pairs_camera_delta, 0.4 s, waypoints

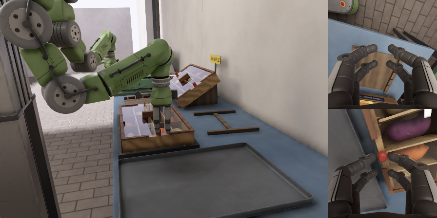R -3 65 796, 4 95 31, 3 -31 95, 23, tips 18 -19 146, 18 20 146, -18 18 146, -18 -19 146. L -304 -156 1357, 4 95 30, -44 -26 86, 19, tips 19 17 146, 18 -17 146, -18 -17 146, -18 16 147. Base. Camera 398, -4 -95 -31

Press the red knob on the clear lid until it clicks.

R: position x=+1 y=-10 z=-4 rotation rx=+0.5 ry=+0.2 rz=-0.3 grip=-8 thumb thumb_x=+0 thumb_y=+4 thumb_z=+0 index index_x=+0 index_y=-5 index_z=+0 middle middle_x=+0 middle_y=-3 middle_z=+0 ring ring_x=+0 ring_y=+4 ring_z=+0 | L: position x=+1 y=+0 z=+0 rotation rx=-0.3 ry=-0.1 rz=+0.1 grip=-1 thumb thumb_x=+0 thumb_y=+0 thumb_z=+0 index index_x=+0 index_y=-1 index_z=+0 middle middle_x=+0 middle_y=-1 middle_z=+0 ring ring_x=+0 ring_y=+0 ring_z=+0 | base forward=-1 left=+0 turn_left=+0.0
